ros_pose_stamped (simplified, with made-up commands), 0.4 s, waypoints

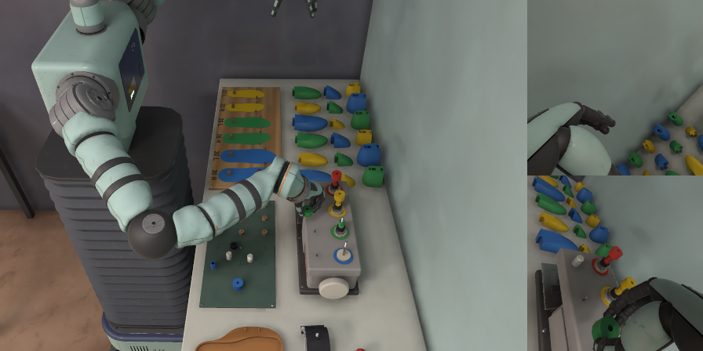R 510 -240 1022, 0 0 -100, 81 59 0, 19, tips 13 23 104, 20 55 105, 5 54 105. L 471 143 1347, 0 0 -100, -100 0 0, 81, tips 13 10 103, 18 -89 104, 3 -90 105. Base. Camera 411 -997 1873, -1 72 -70, 100 1 0
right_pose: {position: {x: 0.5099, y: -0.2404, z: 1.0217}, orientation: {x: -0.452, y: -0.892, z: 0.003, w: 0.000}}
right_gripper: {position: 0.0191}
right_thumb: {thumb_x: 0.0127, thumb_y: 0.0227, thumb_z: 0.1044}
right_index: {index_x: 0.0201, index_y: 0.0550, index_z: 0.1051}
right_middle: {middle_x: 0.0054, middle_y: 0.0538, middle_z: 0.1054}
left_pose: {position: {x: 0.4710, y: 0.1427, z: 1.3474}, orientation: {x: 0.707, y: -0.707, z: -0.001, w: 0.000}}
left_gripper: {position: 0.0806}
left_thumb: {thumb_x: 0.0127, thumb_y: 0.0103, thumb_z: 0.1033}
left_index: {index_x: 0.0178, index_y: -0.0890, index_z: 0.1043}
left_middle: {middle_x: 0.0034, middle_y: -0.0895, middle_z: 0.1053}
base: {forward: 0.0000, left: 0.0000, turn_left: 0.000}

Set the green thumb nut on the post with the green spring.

right_pose: {position: {x: 0.5863, y: -0.2539, z: 1.0399}, orientation: {x: -0.357, y: -0.934, z: 0.001, w: 0.000}}
right_gripper: {position: 0.0042}
right_thumb: {thumb_x: 0.0138, thumb_y: 0.0368, thumb_z: 0.1006}
right_index: {index_x: 0.0190, index_y: 0.0490, index_z: 0.1035}
right_middle: {middle_x: 0.0052, middle_y: 0.0468, middle_z: 0.1027}
left_pose: {position: {x: 0.4715, y: 0.1429, z: 1.3471}, orientation: {x: 0.707, y: -0.707, z: -0.001, w: 0.001}}
base: {forward: 0.0000, left: 0.0001, turn_left: 0.000}
